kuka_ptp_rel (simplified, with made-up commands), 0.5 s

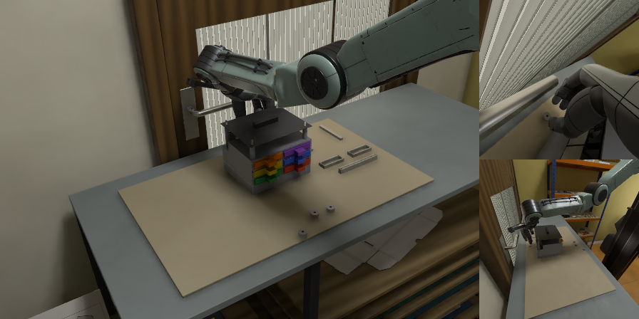R joints -25 48 38 -40 -87 81, 749 164 64, -9 -11 -99, 56 -83 4, 26, tips 19 34 148, 31 78 150, 9 78 150, -13 48 80. Torso joints 767. Base. Camera -287 491 654, 82 -22 -53, -29 -95 -6

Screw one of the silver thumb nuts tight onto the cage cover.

PTP_REL {A1 -0.02, A2 0.07, A3 -0.73, A4 -0.02, A5 0.50, A6 0.44}
GRIP(25.7)
SET_torso({t1 -12.8})
